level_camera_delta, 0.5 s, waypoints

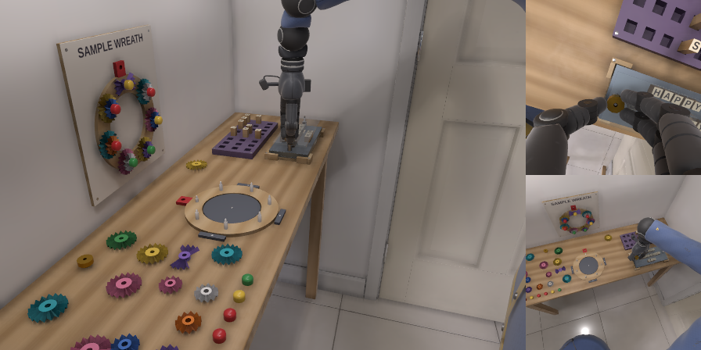R 75 404 1063, 0 100 0, 2 0 100, 19, tips 0 -21 176, 15 20 178, -15 21 179. Base. Camera 478, 0 45 89, 100 0 0

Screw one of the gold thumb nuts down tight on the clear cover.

R499500502500603499482t500509497i500492497m500491497
